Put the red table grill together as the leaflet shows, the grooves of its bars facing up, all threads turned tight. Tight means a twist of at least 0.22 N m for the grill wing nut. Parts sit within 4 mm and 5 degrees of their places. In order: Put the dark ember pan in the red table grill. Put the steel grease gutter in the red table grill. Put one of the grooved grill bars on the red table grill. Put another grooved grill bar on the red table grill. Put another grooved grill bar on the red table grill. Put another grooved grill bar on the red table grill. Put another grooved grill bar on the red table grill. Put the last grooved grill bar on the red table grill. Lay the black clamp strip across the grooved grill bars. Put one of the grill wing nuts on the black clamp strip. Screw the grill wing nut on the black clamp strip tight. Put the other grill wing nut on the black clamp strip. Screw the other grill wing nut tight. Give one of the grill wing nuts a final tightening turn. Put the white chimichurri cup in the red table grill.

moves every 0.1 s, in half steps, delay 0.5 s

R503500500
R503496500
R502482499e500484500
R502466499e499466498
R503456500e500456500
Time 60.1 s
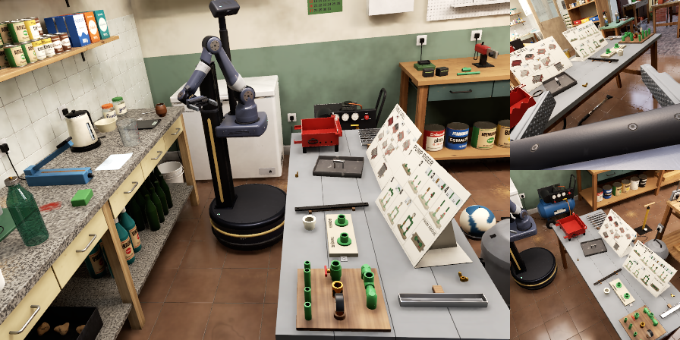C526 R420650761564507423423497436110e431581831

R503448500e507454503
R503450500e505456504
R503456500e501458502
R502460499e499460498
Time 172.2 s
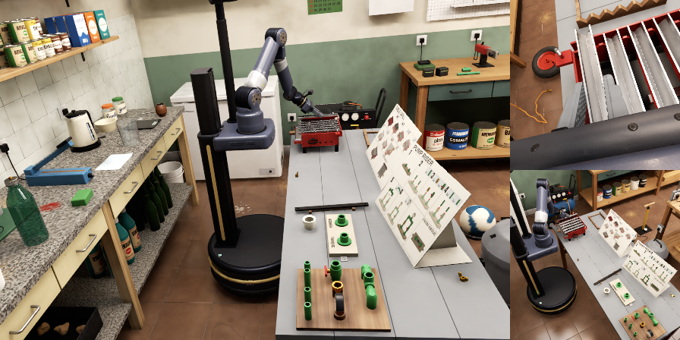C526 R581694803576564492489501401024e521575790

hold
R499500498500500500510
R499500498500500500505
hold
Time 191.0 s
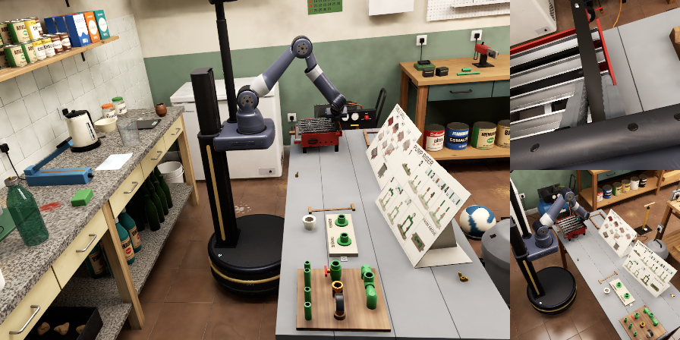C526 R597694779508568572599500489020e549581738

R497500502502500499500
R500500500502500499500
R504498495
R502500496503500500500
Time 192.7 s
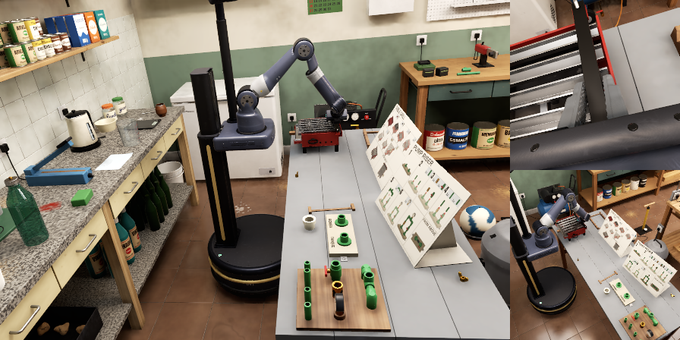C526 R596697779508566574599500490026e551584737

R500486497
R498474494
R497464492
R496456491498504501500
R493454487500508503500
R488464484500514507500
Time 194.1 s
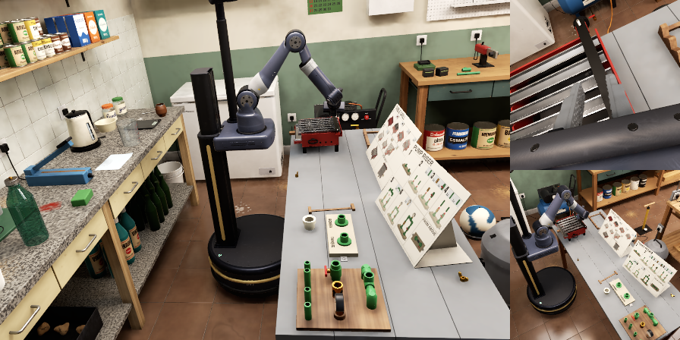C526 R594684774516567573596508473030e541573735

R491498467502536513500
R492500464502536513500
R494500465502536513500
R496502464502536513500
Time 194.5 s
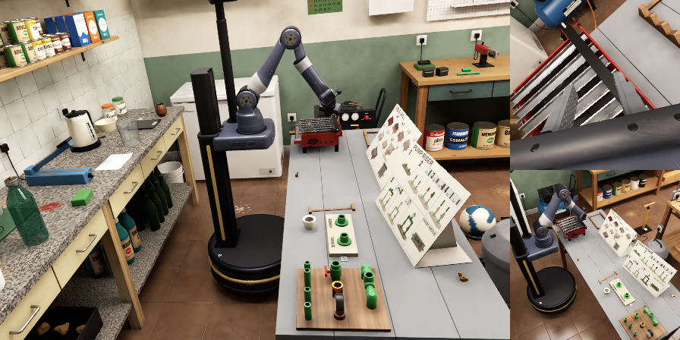C526 R591683768527568568584518449048e536568733

R495502462502536513500
R494502460504536512500
R494504460504536512500
R495504459503536510500
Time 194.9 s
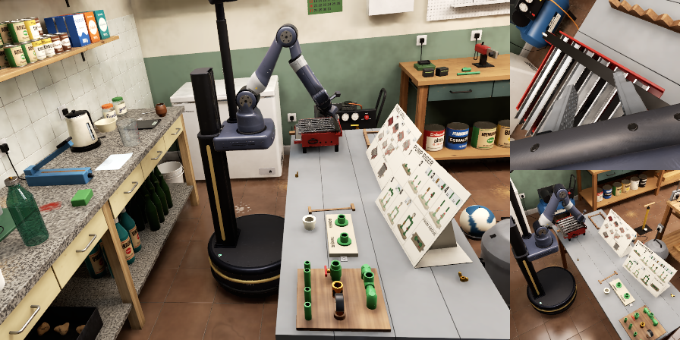C526 R590682760538570561565527429048e532565731

R495504459503536510500
R494506457504536512500
R493506456504536512500
R491506457504536509500
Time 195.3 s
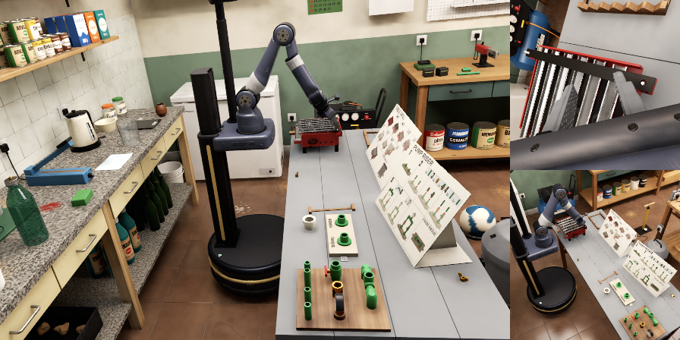C526 R589683752546573551540535415048e528563730

R491508457504536509500
R490508455505536511500
R489508457504536509500
R487508458504536509500
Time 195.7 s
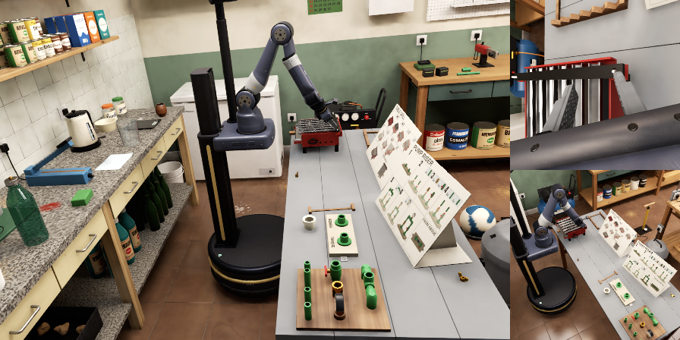C526 R588684743552576540512540409048e526562728

R487510458505536511500
R486510456505538511500
R481510457504538509500
R480510458504536509500
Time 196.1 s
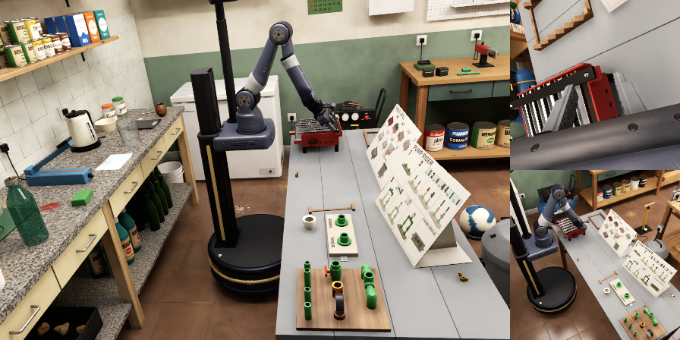C526 R586686734555578528484543411048e525561726

R480510458504536509500
R478512459505538511500
R475512461505538511500
R473512463504536509500
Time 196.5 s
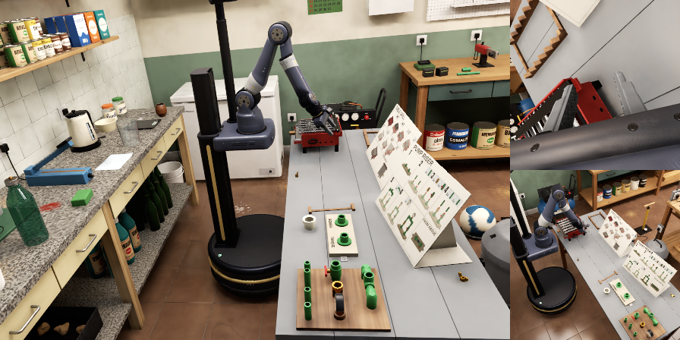C526 R583688724555582516457544421048e524561724

R473512463504536509500
R472512464506536508500
R470512465506536508500
R467512467504536509500
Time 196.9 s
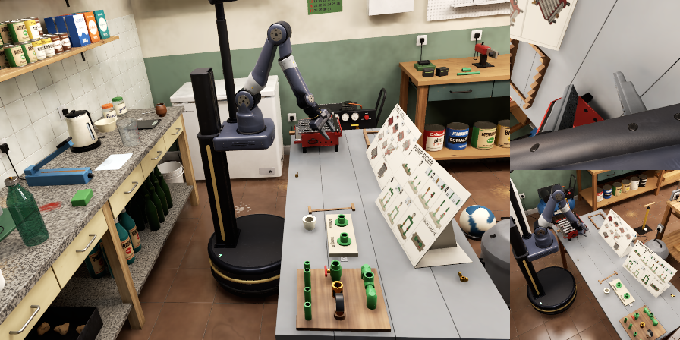C526 R579691715552585504434543439048e523561723

R466512470504538509500
R463512472506538508500
R461512474506536508500
R463512475504536509500
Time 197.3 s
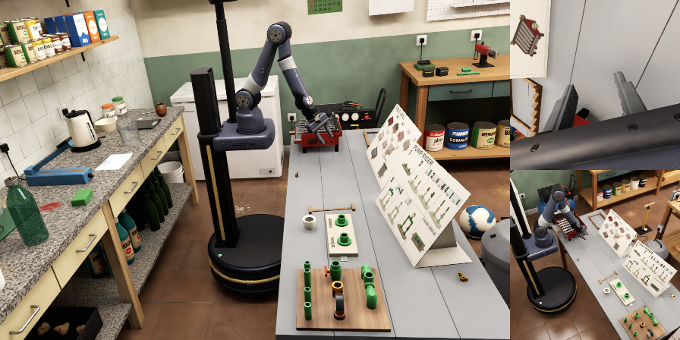C526 R573694707546589494417541461048e523561721

R461512476505536511500
R460512479505536511500
R460512482505538511500
R460512482504538509500
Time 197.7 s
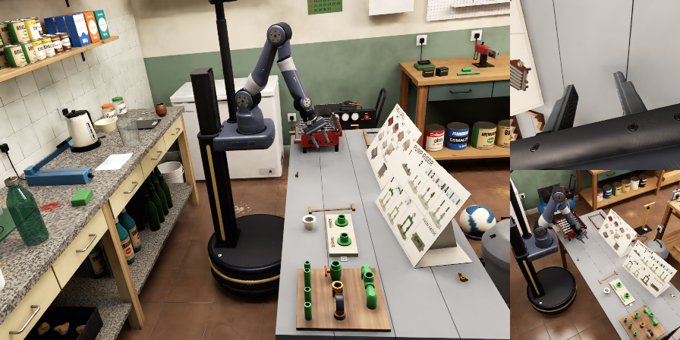C526 R566697700537592487407536488048e522562719

R461512484504536509500
R460512485504536509500
R461512486504536509500
R460512489504536509500
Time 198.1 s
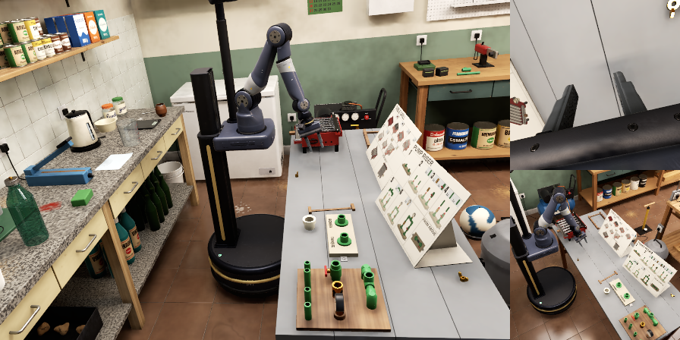C526 R557700695526595482406529515048e522562717

R461510491504538509500
R463510492504536509500
R464510494504536509500
R467510494503538510500
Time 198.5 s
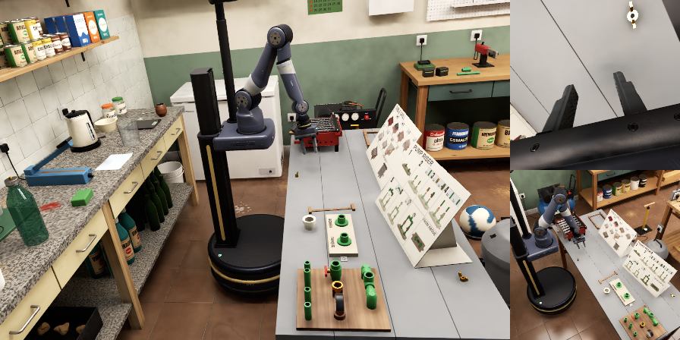C526 R549702692514597480412522542048e523564714

R469510495501534509500
R480506497502520506500
hold
hold
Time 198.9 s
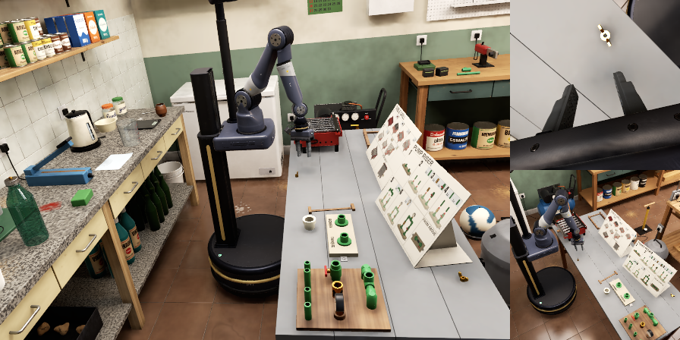C526 R541705690502598481426514566048e523565711

R500500500500500500500
hold
R493502500501508502500
R480506500502524506500
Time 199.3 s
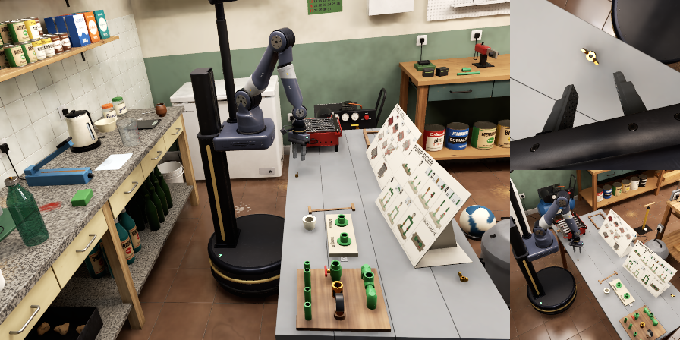C526 R534707689492598484442509581048e524567708

R473508497503534508500
R473510497503538508500
R476510497501538509500
R482510498501538509500
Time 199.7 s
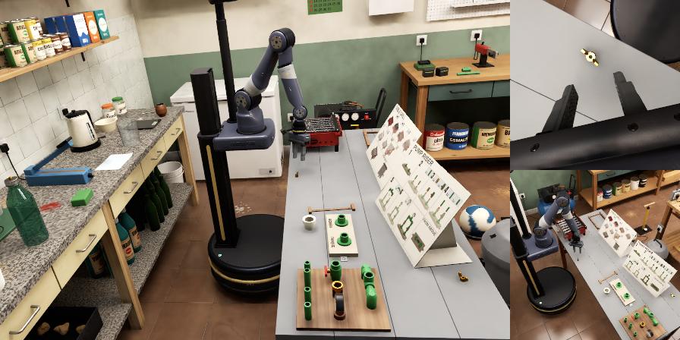C526 R534707689491598484443508582048e525567708

R484510499503536508500
R488510497503536508500
R489512495501538509500
R492512496501538509500
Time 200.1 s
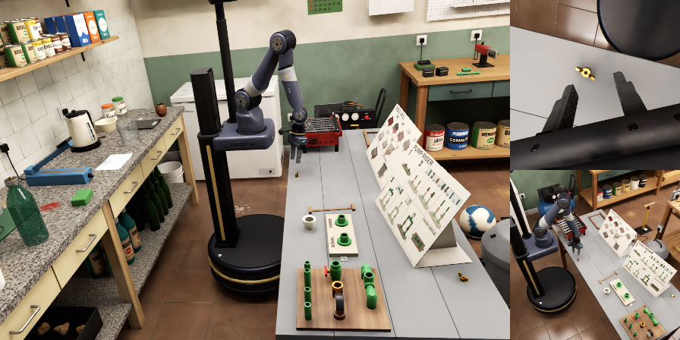C526 R529709688483598490465504594048e525569705

R497512495503538508500
R503512493502538506500
R507514490500536507500
R509514489502536506500
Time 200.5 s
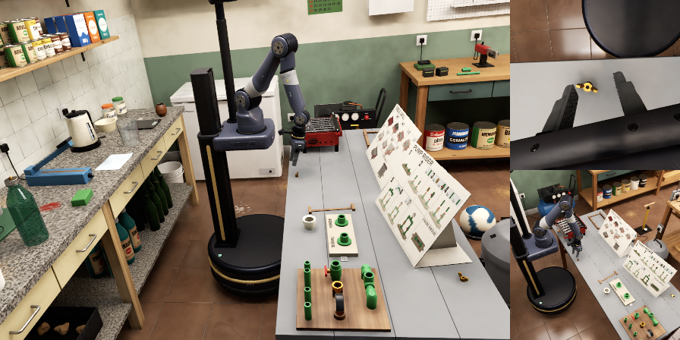C526 R526712688475597497493501600048e526572701

R512514489501534504500
R512512489500528503500
R507508493501518502500
hold
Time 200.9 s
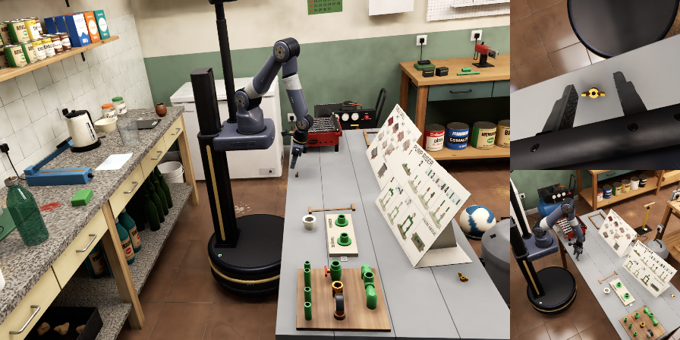C526 R526714686470595507521500598048e528576697

hold
hold
hold
hold
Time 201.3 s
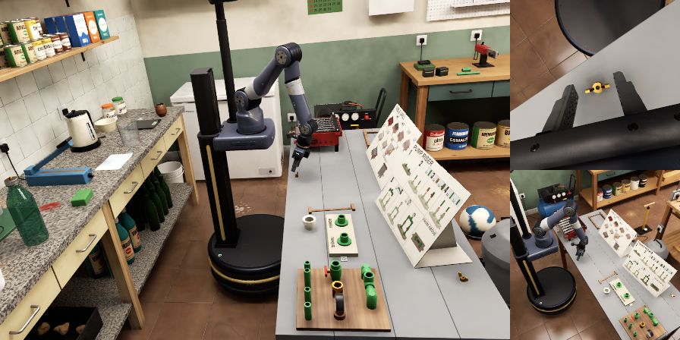C526 R529717684469594515543500590048e529581692

R500500503
hold
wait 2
R503508500500498500500
R506518498500494500500
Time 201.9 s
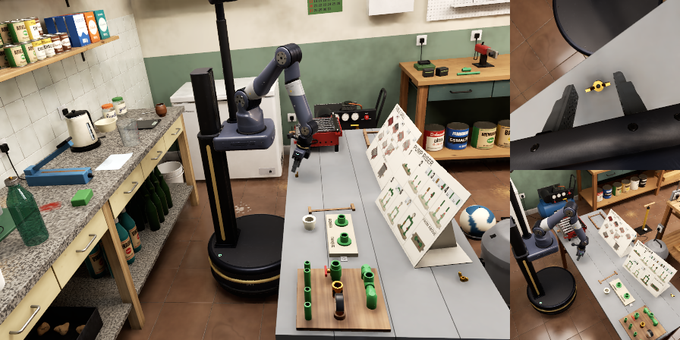C526 R529718683470594515545500590048e529582691

R506528498
R504530499
R500528500500498500500
R500520500
R500510500
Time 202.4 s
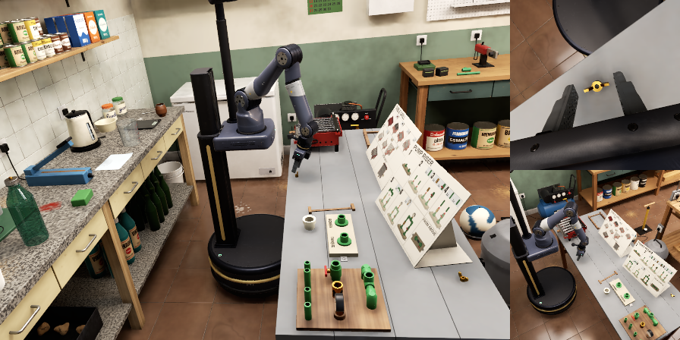C526 R529719684469594515543500590048e530582691

hold
hold
R498500501500500500460
R498500501500500500460
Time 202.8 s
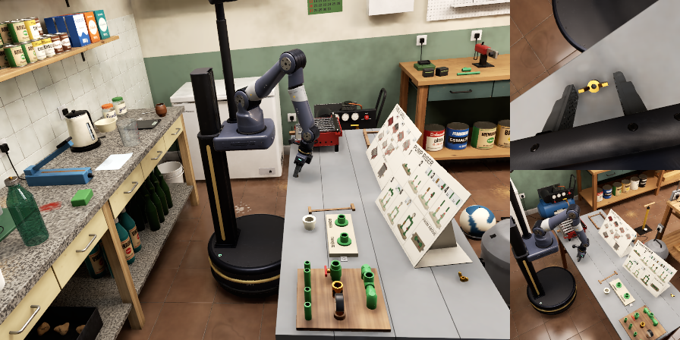C526 R530725683469594515541500591048e533588689

R498500501500500500460
R498498501499500498464
hold
hold
hold
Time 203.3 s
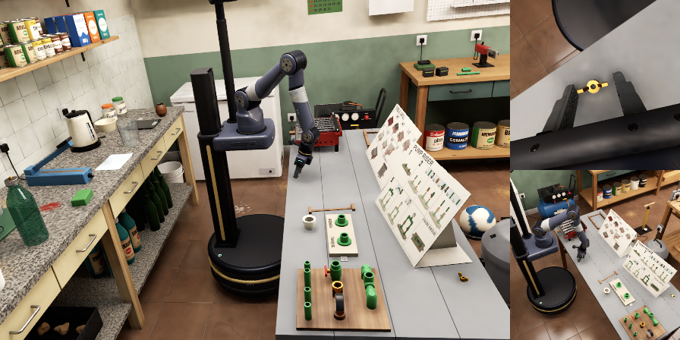C526 R530726683469594515541500591043e534589689

R499490498
R500480500
R502466506
R507454513500502500500
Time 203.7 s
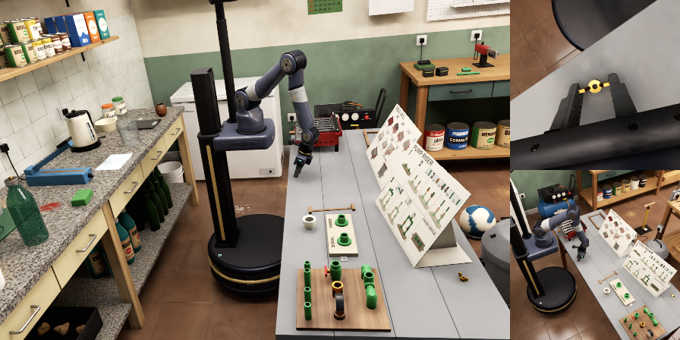C526 R530726683469594514541500591035e534589689

R517446534
R531444557501504502500
R539446575500506503500
R543450585500506500500
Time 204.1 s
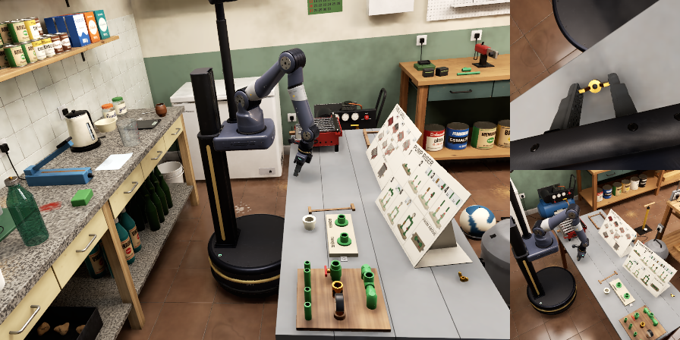C526 R530723683469594514541500591035e533587689

R547452589502506499500
R548454591502506499500
R548460591500506500500
R549462593500508500500
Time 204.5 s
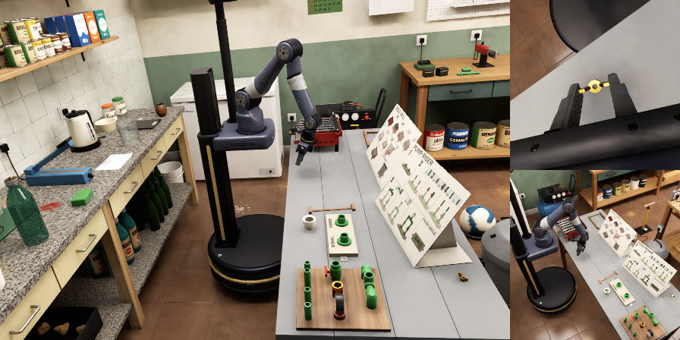C526 R535712692469594515543500590035e531578699

R550464594502508499500
R550468594503508500500
R550472594503506500500
R553472595502506499500
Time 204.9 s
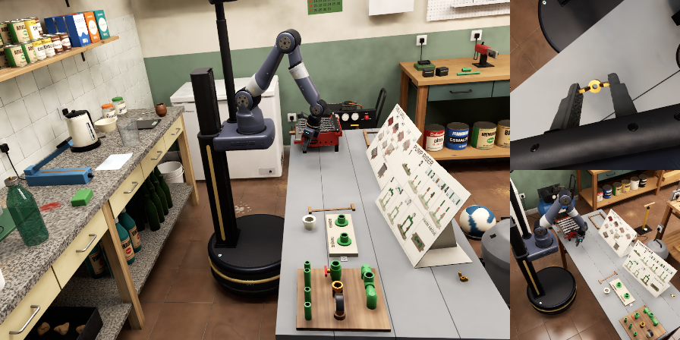C526 R546701712470594515547501588035e532570715

R553474595502508499500
R551478596502508499500
R551480596502508499500
R554482596500506500500
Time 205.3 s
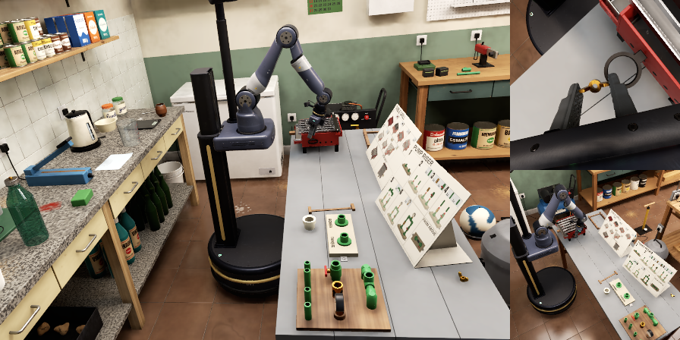C526 R557694732470594517551501586035e532566729

R554484596500506500500
R553488598502508499500
R553490598502508499500
R554494596502506499500
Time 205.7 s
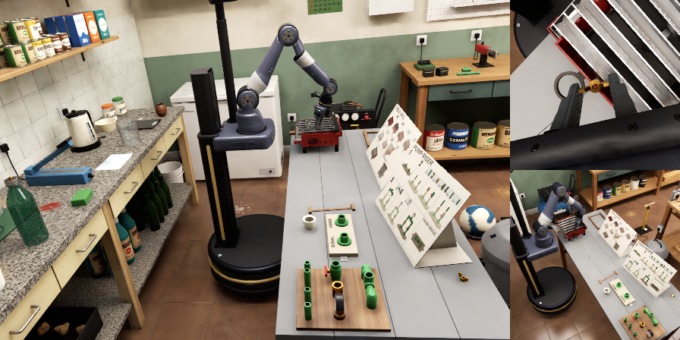C526 R568689754472594518556500583035e533566740

R555498598502508499500
R553502598502508499500
R551506596502506499500
R551508592502506499500
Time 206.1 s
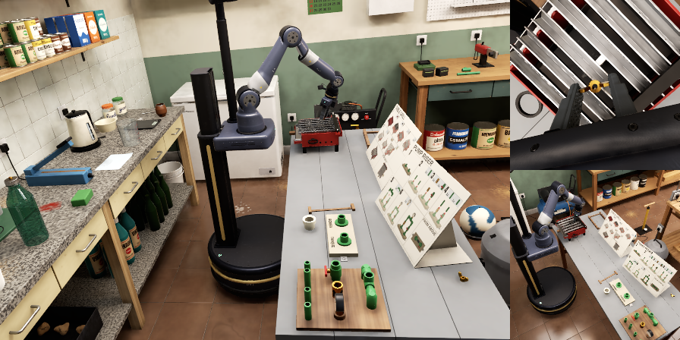C526 R580686775472594520560501580035e537570751

R543510577502506499500
R531508557502506499500
R514504530
R503500508
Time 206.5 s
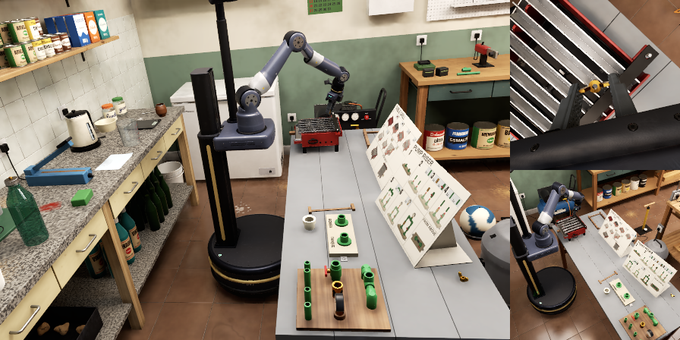C526 R592685797473594521564501577035e543578762

hold
hold
hold
hold
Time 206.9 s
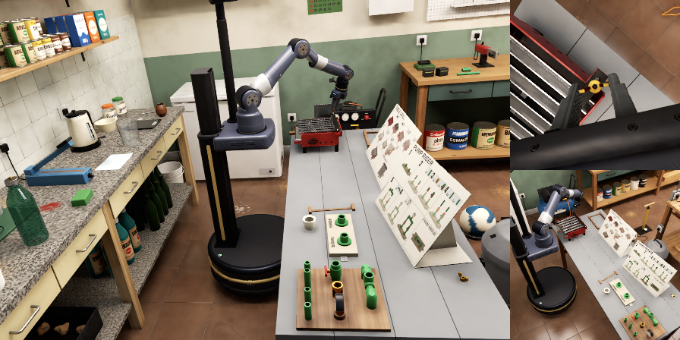C526 R600688812474594523567500575035e548588770

R497498495
hold
R498496497
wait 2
R496508498
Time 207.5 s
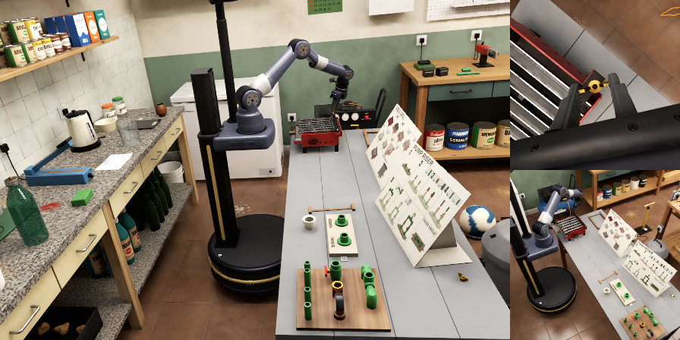C526 R600688812474594523567500574035e548589771

R494518499
R494520499
R496516498
R498518497
R499522498
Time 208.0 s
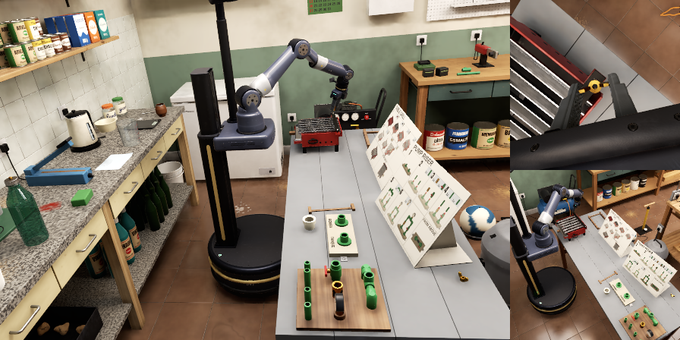C526 R600687812475594523567500574035e548589771

R497520500
hold
hold
R500504500499514498500
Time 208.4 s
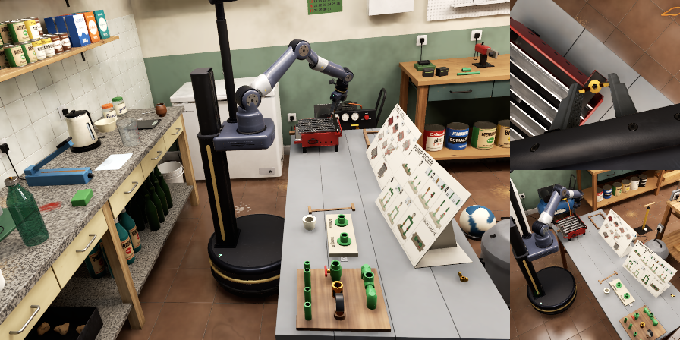C526 R600690812474594523567500574035e549590771

R499502498499528498500
R499502498502536499500
R500500497502538499500
R500500497500538500500
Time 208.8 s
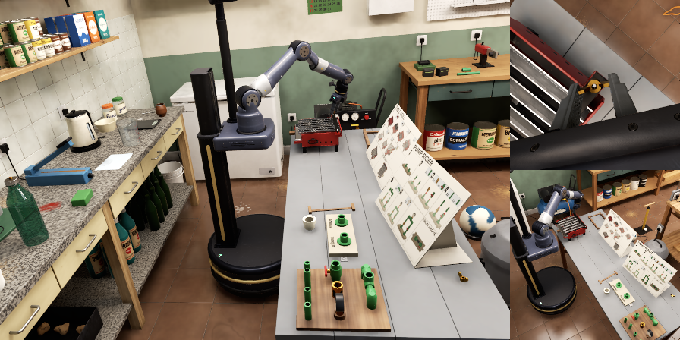C526 R599693812474594523567500575035e549591771

R500500497500540500500
R500500497499542498500
R500500497499540498500
R500500497500540500500
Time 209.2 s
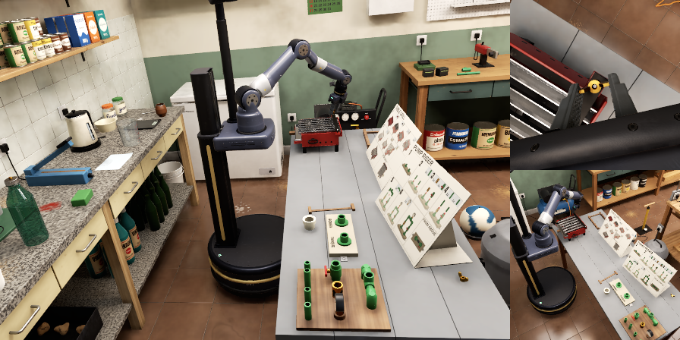C526 R599693812478594527578500562035e548589770

R500500497500540500500
R500500497499540498500
R500500497499538498500
R500500497500538500500
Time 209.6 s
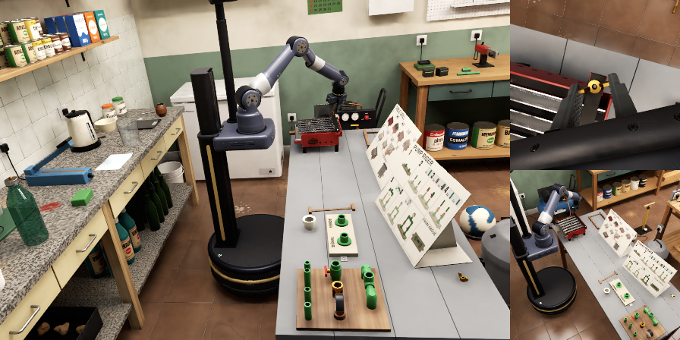C526 R599693812487594532593500537035e546585769

R500500497499540498500
R500500497499540498500
R500500497500540500500
R500500497500536500500
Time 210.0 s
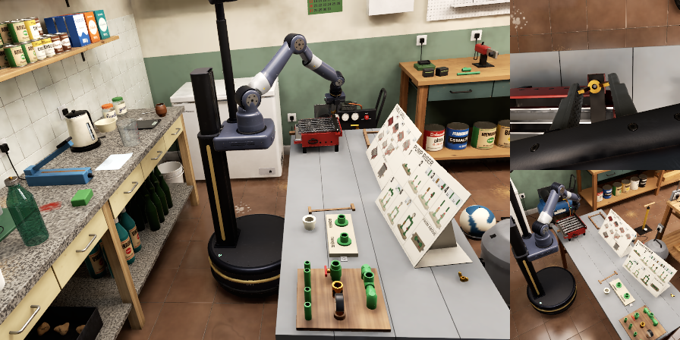C526 R599693812497594534600500508035e543581768

R500498497499532498500
R500496497499520498500
R500492497
hold
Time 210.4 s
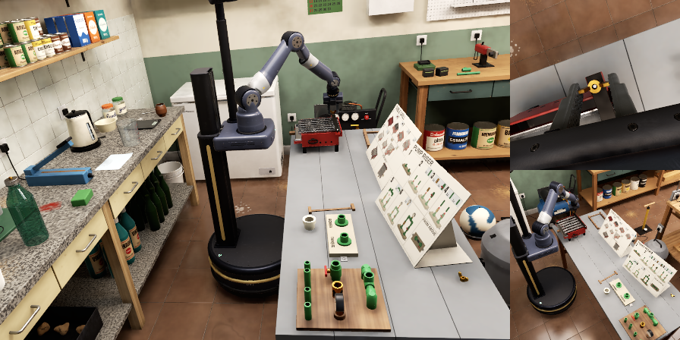C526 R599693812507594534598500478035e540578768

hold
R500492497500500500510
hold
hold
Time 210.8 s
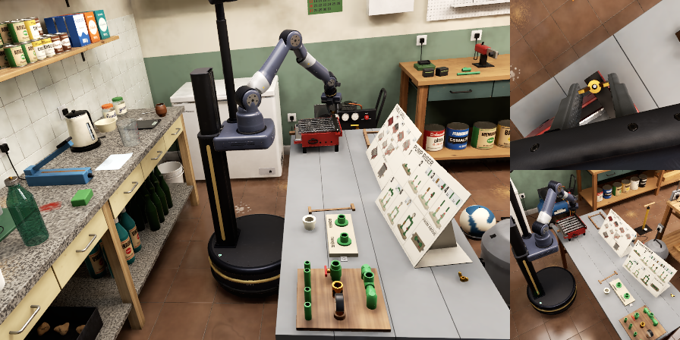C526 R599693812514594531590500457035e538576769

hold
R497498500494500502500
R497500500485498506500
R497502500477498512500
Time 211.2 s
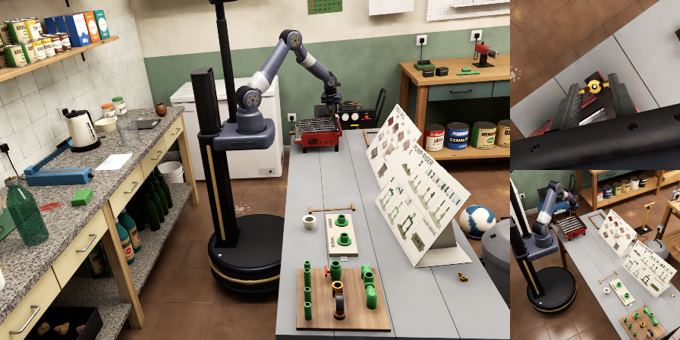C526 R599693812514594531590501456040e538576769

R499500498470500514500
R498500497469500515500
R498498497472500513500
R495498489480500510500
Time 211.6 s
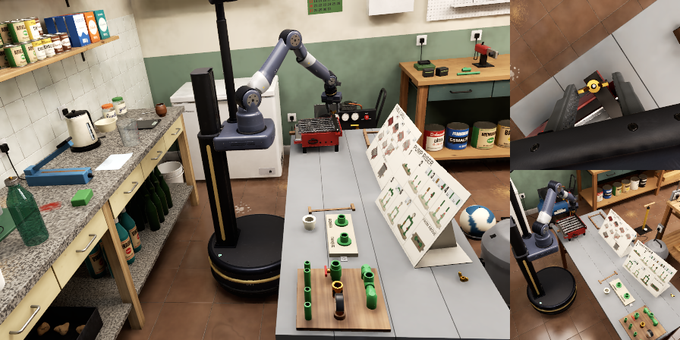C526 R599692812513595528590500457045e538576770

R488494477491500504500
R477494475
R465494486
R455498503
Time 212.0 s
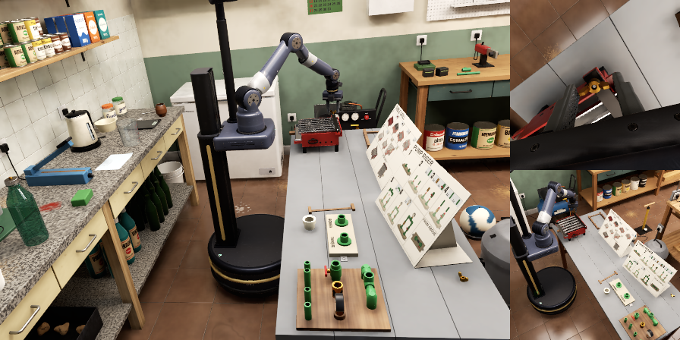C526 R599693812503600507590500457045e539581775

R449498522
R462498537
R487498544
R513500542
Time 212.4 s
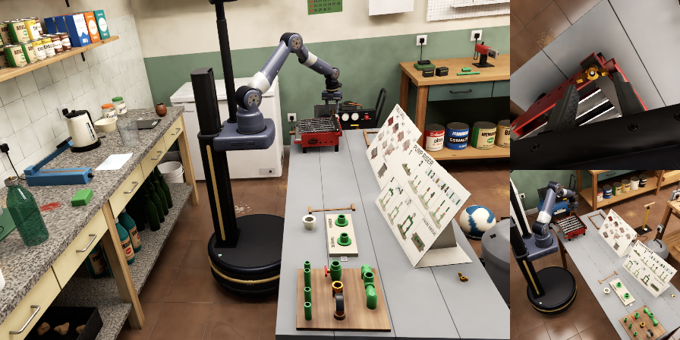C526 R596692808500600500590500457045e539581776

R531500540500500500500
R541500523
R547500491
R539498465
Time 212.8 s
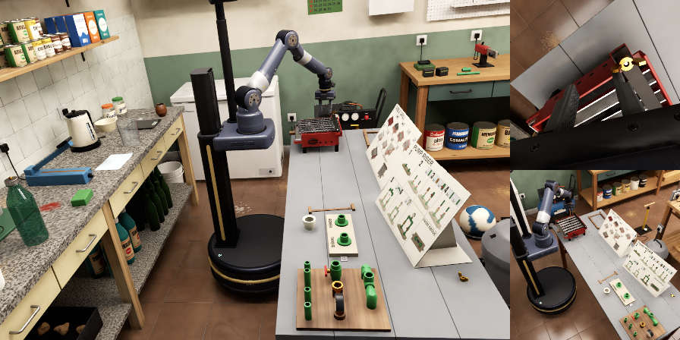C526 R588692814500600500590500457045e535577778

R513498453
R487498450
R466498453
R453498472
